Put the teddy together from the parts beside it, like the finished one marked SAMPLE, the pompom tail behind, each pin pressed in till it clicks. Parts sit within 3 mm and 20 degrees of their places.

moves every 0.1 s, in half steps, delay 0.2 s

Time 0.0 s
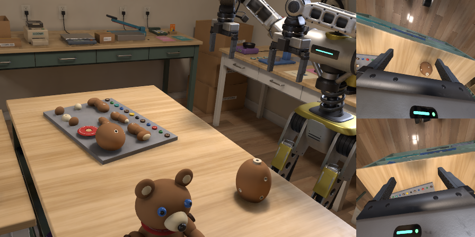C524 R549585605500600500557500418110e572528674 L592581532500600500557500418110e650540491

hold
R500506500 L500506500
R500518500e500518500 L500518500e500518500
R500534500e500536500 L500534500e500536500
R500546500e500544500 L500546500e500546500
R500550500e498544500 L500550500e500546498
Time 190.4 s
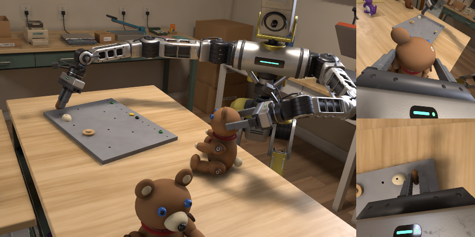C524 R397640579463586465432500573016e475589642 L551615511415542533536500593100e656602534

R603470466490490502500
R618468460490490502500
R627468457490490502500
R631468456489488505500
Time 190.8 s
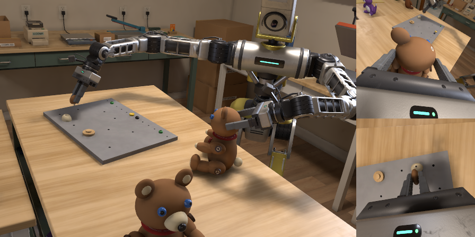C524 R419632572463582457427503568016e478589657 L551615511415542533536500593100e656602534

R633468456489488505500
R634468458488488503500
R631468456489488505500
R631468454489488505500
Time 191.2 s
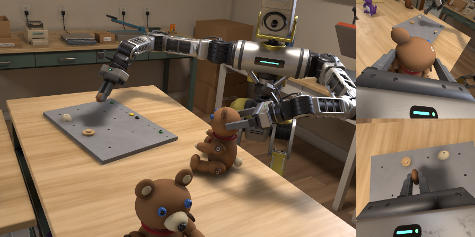C524 R443626564463577448422505563016e479589662 L551615511415542533536500593100e656602534

R632468452491488504500
R630468453491488504500
R627468449489490505500
R626468445489490505500e486482413 Le500500500
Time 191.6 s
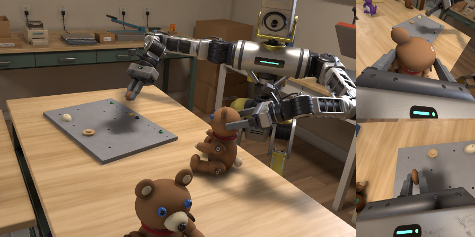C524 R472618554464571439417506556016e477588656 L551615511415542533536500593100e656602534

R623466440489490507500
R620464435489490507500
R623470438489490507500
R624468446489490507500
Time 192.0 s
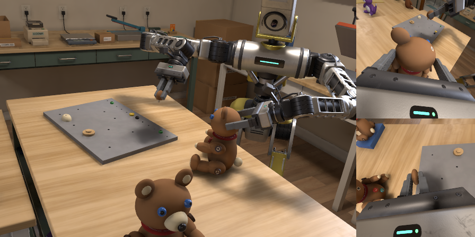C524 R502610539466563430413506548016e475584633 L551615511415542532536500593100e656602534

R630466459489490507500e538466375
R632468469489490507500e555460377
R634466474487490507500e571460381
R634464476487490507500e588464385
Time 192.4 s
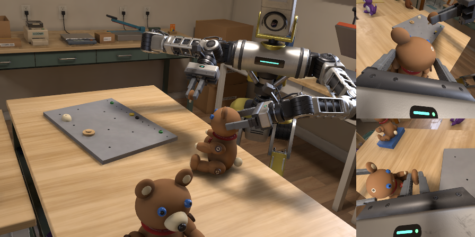C524 R526604530467556424409505542016e484577605 L551615511415542533536500593100e656602534

R627468480489492507500e590466401
R611476482489492507500e589468422
R580488482491494504500e568468452
R541504483495496503500e538478478
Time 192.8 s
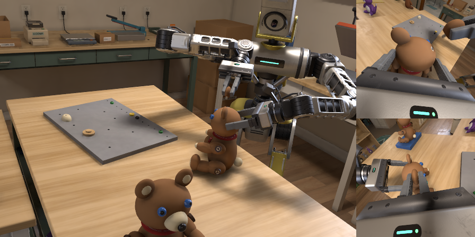C524 R554596525470548418407503536016e502569583 L551615511415542533536500593100e656602534

R513512486e513494493
R498514490500498500500e498502500
R495510495
hold
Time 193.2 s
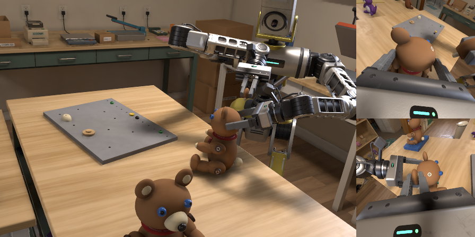C524 R562598522471544415406502534016e507566580 L551615511415542533536500593100e656601534

hold
hold
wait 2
R486502503
R471504507
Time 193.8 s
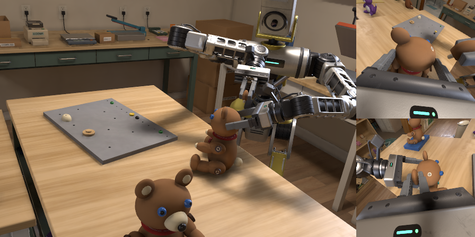C524 R562598522471544415406502533016e507567580 L551615511415542533536500593100e656601534

R459510510
R455514509500502502500
R467518500
R482518492
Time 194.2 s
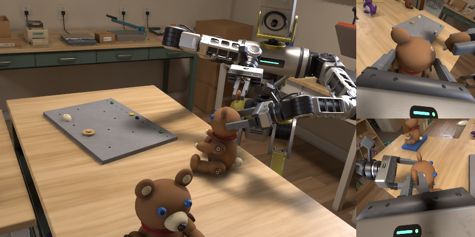C524 R554600524470544415406502534016e500569585 L551615511415542533536500593100e656601534

R491518490
R496516491
R498516490
R497516488 L500502502
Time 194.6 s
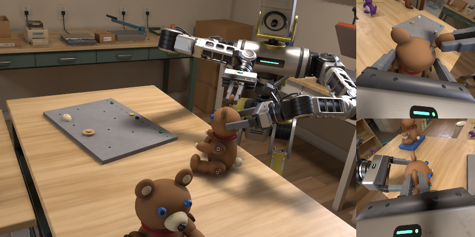C524 R551604522470544416406501534016e498571586 L551615511415542533536500593100e656601534

R495518489 L502502508
R495516489 L503502512
R495520489 L504500516
R492522485 L502502518
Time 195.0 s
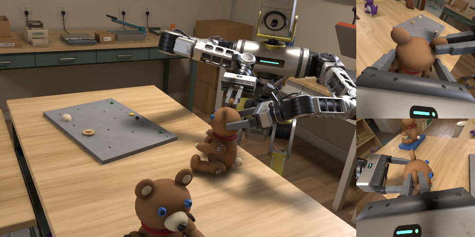C524 R551606520470543415406501534016e498573586 L551615511414542530534501594100e658602534

hold
hold
R493514489 L499502513
R495506495 L498502507
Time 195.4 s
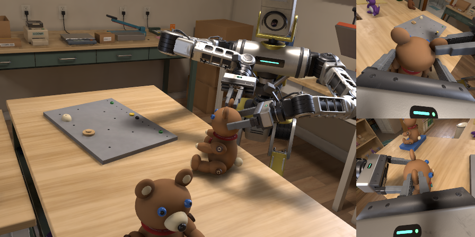C524 R551606520470542414406501533016e498573586 L552615511414542529533501594100e658602534

R496500499e499488504 L497502503
R499492504e499486504 L498502500
hold
R503492503
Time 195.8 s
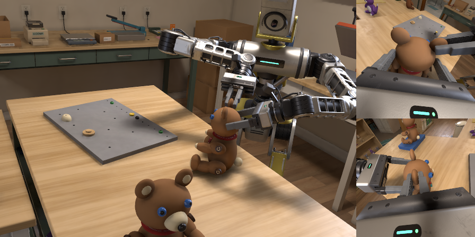C524 R551606521469544416406502535016e499572586 L551614511415542532535500594100e657602534

L501502498
hold
R503492503498496500516
hold
hold
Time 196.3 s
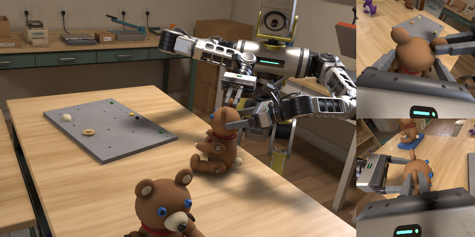C524 R551606521469545416406501535016e499572586 L551614511415542533536499593100e656602534

R500500500
hold
hold
R500494502
R501482504
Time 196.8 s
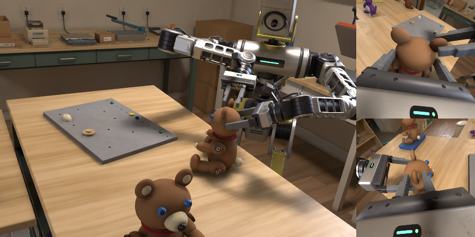C524 R551605521470544415406502534032e498571586 L551615511415542533536500593100e656601534

R500464508
R497450511502502500500
R477452516504502499500
R449468519505504497500
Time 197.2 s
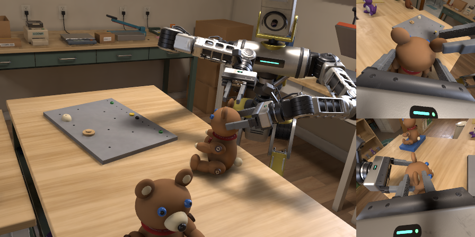C524 R551597523470544416406502534032e498568588 L551615511415542533536500593100e656601534

R413498522509508494500e440510573
R388524522511510493500e432528589
R374538526512510491500e430542606
R372542530512510491500e439544617
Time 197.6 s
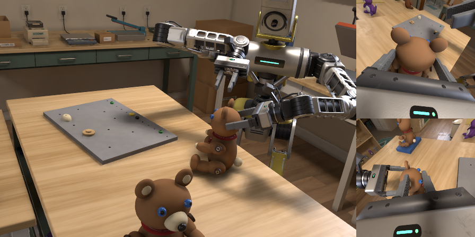C524 R537595527468549419408503538032e487570603 L551615511415542533536500593100e656602534

R372542539513510493500
R375540546513510493500
R377540552513512493500
R377542554513512493525
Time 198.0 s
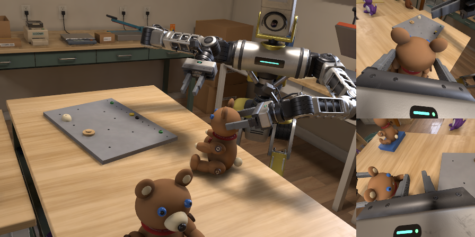C524 R510604535466559426411505545032e476580628 L551615511415542533536500593100e656602534

R377542552513512493500
R374542548513512493500
R373540545511512493500
R373540543511512493500
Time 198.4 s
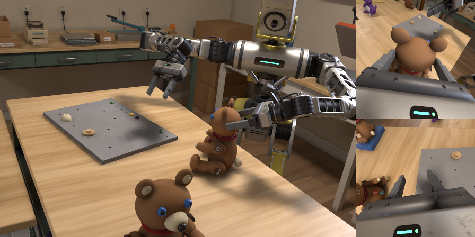C524 R479614547464568436416505554057e476587650 L551615511415542533536500593100e656602534

R374540540513514493500
R374542540513514495500
R374542540513512495500
R373540543511512495500
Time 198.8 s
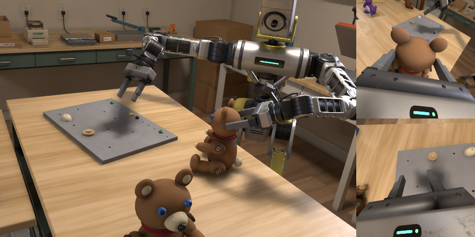C524 R455622556462574445421505561057e478589658 L551615511415542533536500593100e656602534

R372538541511514495500
R374540540513514495500
R381540536511512495500
R392540531509512496500
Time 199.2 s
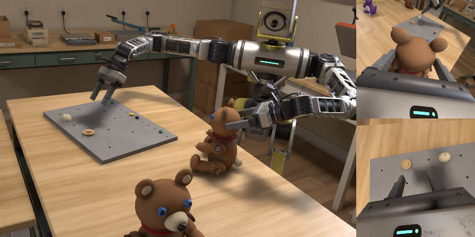C524 R427631565461581456427503569057e477589655 L551615511415542532536500593100e656602534

R418540519508508498500e493494448
R446536507506504500500e495492456 Le498496499
R471526499
R488516495500502500500
